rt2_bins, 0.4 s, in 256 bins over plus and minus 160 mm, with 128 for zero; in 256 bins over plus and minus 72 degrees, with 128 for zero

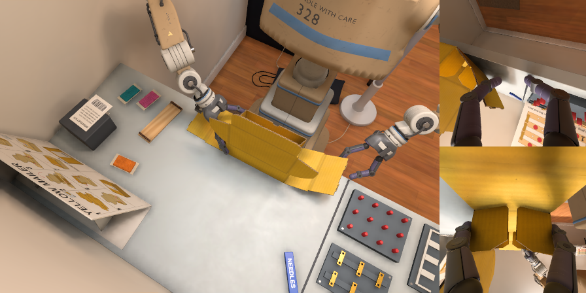R 386 -105 33, -2 72 -69, -100 -3 0, 126, tips 0 -78 144, 0 74 146. L 323 252 31, 64 -35 -69, 5 91 -41, 40, tips 0 29 146, 0 -28 146. Base. Camera 784 57 873, -35 -20 -91, -51 86 1

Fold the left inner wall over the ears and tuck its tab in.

0 128 128 128 128 128 128 12 128 128 128 128 128 128 139 108 160 115 123 96 174 128 128 128 128 128 128 128 128 128
